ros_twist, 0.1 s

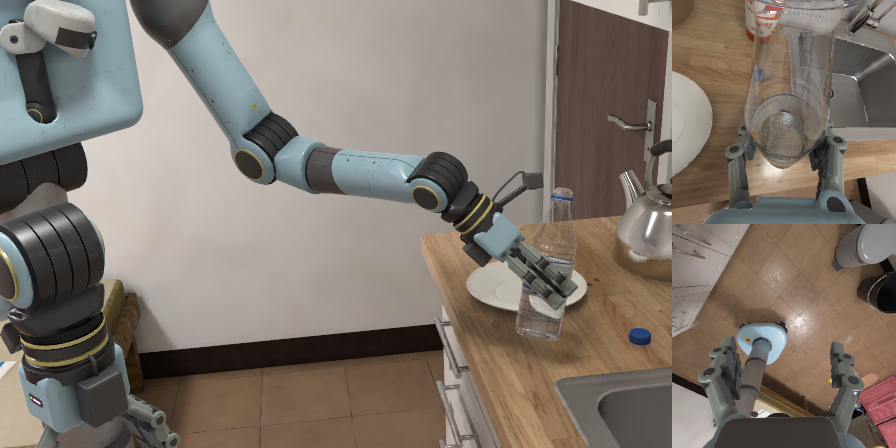R 516 -241 189, 0 0 -100, 0 -100 0, 104. L 585 449 113, 65 31 -69, 63 -73 26, 57. Camera 1047 -493 644, -63 68 -37, 75 66 -8

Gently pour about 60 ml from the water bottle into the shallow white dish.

right_twist: {linear: {x: 0.000, y: 0.000, z: 0.000}, angular: {x: 0.00, y: 0.00, z: 0.00}}
right_gripper: {position: 0.104}
left_twist: {linear: {x: -0.079, y: 0.003, z: -0.013}, angular: {x: -0.67, y: -0.02, z: 0.14}}
left_gripper: {position: 0.053}
